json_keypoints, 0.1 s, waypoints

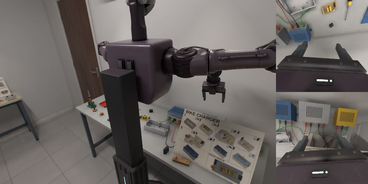R 393 -256 1128, 31 -1 -95, 17 -98 7, 90. L 393 237 1133, 31 1 -95, 20 98 7, 90. Base. Camera -497 -496 1586, 65 64 -41, 67 -74 -9
{"right": {"points": [356.0, -254.6, 1241.8, 383.7, -202.0, 1124.0, 402.1, -310.2, 1131.4]}, "left": {"points": [355.8, 236.2, 1247.6, 403.5, 291.0, 1137.3, 381.5, 183.3, 1129.4]}, "base": [0.0, 0.0, 0.000]}

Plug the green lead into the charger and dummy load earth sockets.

{"right": {"points": [349.8, -236.9, 1243.7, 379.0, -184.3, 1126.2, 398.5, -292.2, 1134.1]}, "left": {"points": [355.8, 235.8, 1247.5, 403.6, 290.7, 1137.3, 381.7, 183.0, 1129.3]}, "base": [0.2, 0.0, 0.001]}
